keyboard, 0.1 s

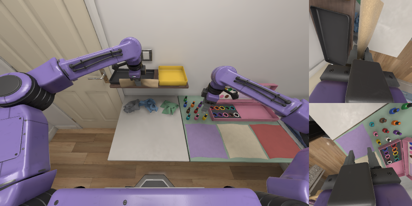R 290 467 369, 0 100 0, 34 0 94, 41. L -89 369 467, 0 96 28, -4 28 -96, 22. Base. Head 0 50. Camera 760, 0 77 64, 100 0 0

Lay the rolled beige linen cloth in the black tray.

L> a10 r2 w11 i1 x3
